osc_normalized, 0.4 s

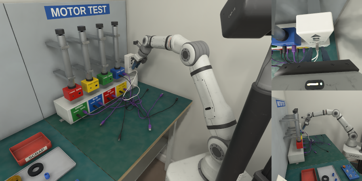R 776 161 192, 44 28 -85, 55 -84 0, 30. Base. Camera -268 484 616, 83 -26 -49, -30 -95 0

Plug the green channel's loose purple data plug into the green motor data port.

[-0.396, 0.159, 0.042, -0.011, 0.004, 0.376, 0.46, 0.000, 0.000, 0.000]
